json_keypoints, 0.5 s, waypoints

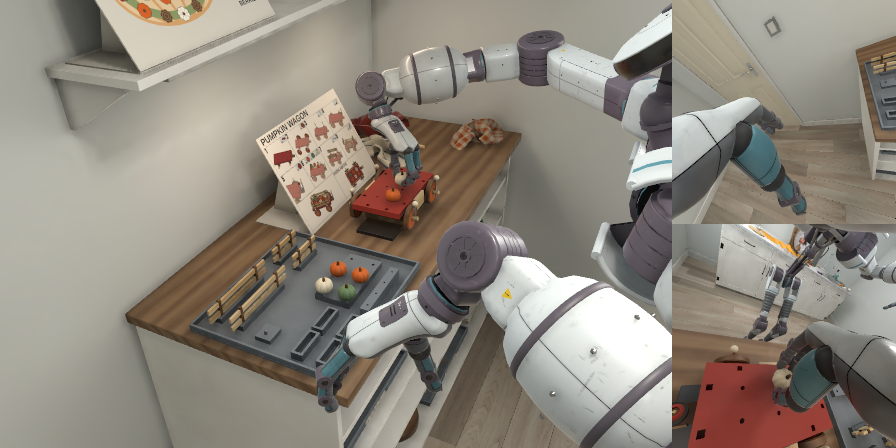R 718 -288 128, 0 1 -100, -87 49 0, 31, tips 22 31 153, 34 83 154, 9 83 155. L 379 538 269, 1 0 -100, -83 -56 -1, 119, tips 21 14 152, 30 -130 154, 6 -130 154. Base. Camera 119 1052 897, 44 -72 -53, -87 -49 -6
{"right": {"points": [718.3, -289.1, 248.0, 740.6, -300.9, 127.9, 695.7, -275.8, 128.1], "thumb": [22.0, 31.2, 153.0], "index": [33.8, 82.7, 154.1], "middle": [8.6, 83.4, 154.5]}, "left": {"points": [377.7, 538.2, 388.6, 321.0, 499.2, 268.2, 436.1, 577.2, 269.0], "thumb": [21.5, 13.7, 151.9], "index": [29.9, -129.6, 153.6], "middle": [5.8, -130.1, 154.5]}, "base": [0.0, 0.0, 0.000]}

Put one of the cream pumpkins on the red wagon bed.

{"right": {"points": [719.3, -289.2, 237.4, 735.0, -297.9, 117.3, 702.7, -279.9, 117.5], "thumb": [23.3, 47.2, 149.3], "index": [32.8, 75.5, 152.6], "middle": [8.4, 74.9, 151.9]}, "left": {"points": [377.8, 538.3, 388.8, 321.1, 499.3, 268.4, 436.2, 577.4, 269.2]}}
